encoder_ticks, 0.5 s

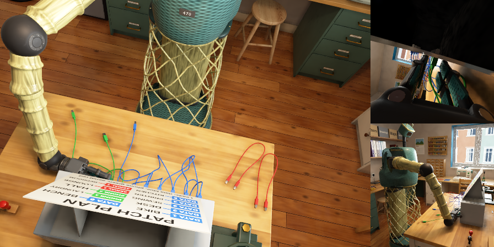R joints 90 23 13 74 -107 82 109, 782 -164 61, 16 99 0, -1 0 -100, 30. Torso joints 788. Base. Camera 1090 76 1146, -50 1 -86, -19 98 12
3075,2311,2193,2895,832,2977,3288,30,788,0,0,2048

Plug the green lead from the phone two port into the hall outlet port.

3195,2394,2162,3108,980,2781,3137,30,784,0,0,2048
